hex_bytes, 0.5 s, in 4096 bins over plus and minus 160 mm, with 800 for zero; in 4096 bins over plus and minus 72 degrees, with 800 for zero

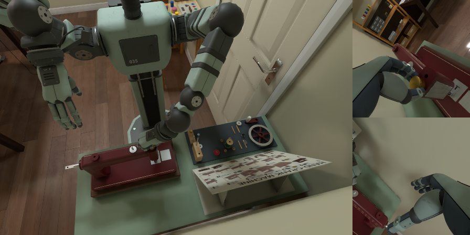R -248 371 261, 0 100 0, 24 0 -97, 81, tips 13 -10 103, 18 89 104, 3 90 105, -11 90 102. L -93 608 263, -1 100 0, 99 1 10, 21, tips 13 -22 104, 20 -55 105, 5 -55 106, -8 -34 49. Base. Camera 849, 0 85 53, 100 0 0

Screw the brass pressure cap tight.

8008008008008008000008008008008008008008008008008008008007FC8018007FB80A910EF07EA7E97F88008008008008008008007F67EC800800800
